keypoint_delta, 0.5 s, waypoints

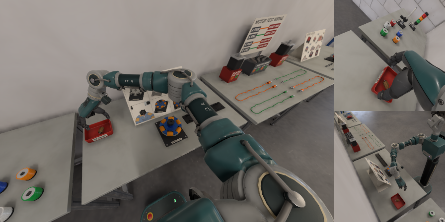R -340 450 315, 0 100 1, -81 1 -58, 83, tips 15 -2 124, 24 96 126, 6 96 126, -10 40 66, -22 39 59. Base. Head -26 49. Camera 643, 0 76 65, 100 0 0

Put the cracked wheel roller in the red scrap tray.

R499501500495499498503499503t500501500i500500500m500500500r500500500l500500500 B500500500
